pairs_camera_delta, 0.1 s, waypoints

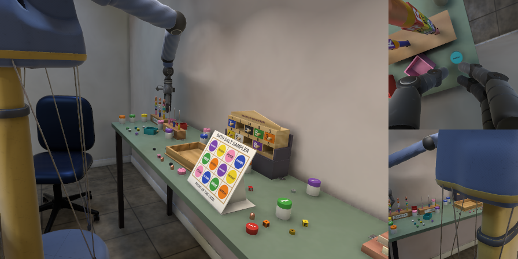R -190 -146 1904, -4 97 25, -10 -25 96, 18, tips 0 -21 177, 15 19 178, -15 19 178. Base. Camera 442, 4 -97 -26

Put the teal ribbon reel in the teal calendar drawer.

position x=-6 y=+28 z=+16 rotation rx=+0.7 ry=+0.5 rz=+0.1 grip=-1 thumb thumb_x=+0 thumb_y=+0 thumb_z=-1 index index_x=+0 index_y=+0 index_z=+0 middle middle_x=+0 middle_y=+0 middle_z=+0 | base forward=+0 left=+0 turn_left=+0.0
